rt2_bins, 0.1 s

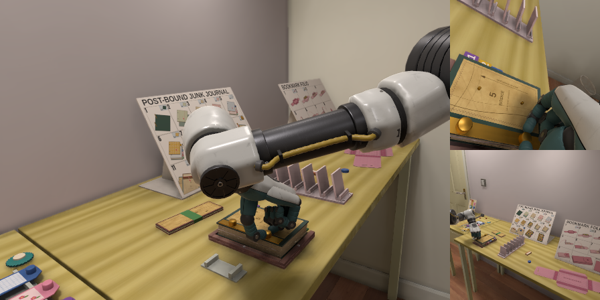R 479 -340 812, -1 -1 -100, -90 -44 1, 2, tips 14 34 107, 18 58 108, 7 45 63, -11 43 56, -22 42 51. Base. Camera 587 124 1092, -9 -96 -25, -99 10 -5

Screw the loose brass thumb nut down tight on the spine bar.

0 128 128 128 128 128 128 240 128 126 128 128 130 128 128 128 128 128 128 128 128 128 128 128 128 128
